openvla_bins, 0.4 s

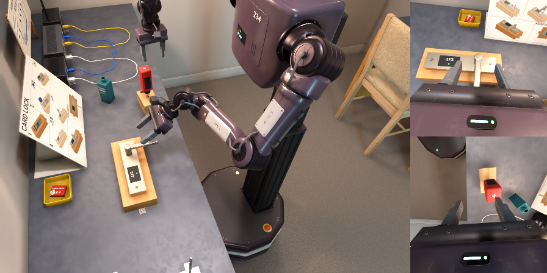R -207 -324 1281, -6 64 76, -89 32 -33, 66. L -230 -12 1162, -76 57 31, -32 -74 59, 67. Base. Camera 1066, 5 -64 -77

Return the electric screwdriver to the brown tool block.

128 128 128 128 128 128 153 154 116 127 128 128 128 162 128 128 128
